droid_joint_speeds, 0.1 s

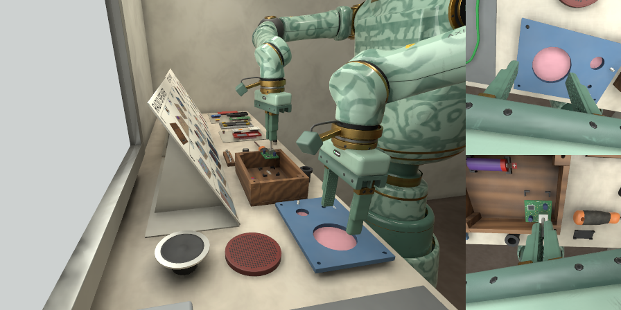R joints 94 7 -103 90 115 -91 92, 432 26 916, -1 0 -100, 32 -95 0, 4. L joints 95 73 -112 116 99 -80 72, 397 366 886, 4 0 -100, 7 -100 0, 71. Torso joints 337. Base. Camera 611 729 1145, -9 -92 -37, -99 11 -3

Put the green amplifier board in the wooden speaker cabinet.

[-0.11, -0.06, -0.04, -0.11, -0.11, 0.07, -0.05, 1.00, -0.16, 0.13, -0.04, -0.20, 0.00, 0.12, -0.37, 0.36, 0.000, 0.000, 0.000, 0.00]
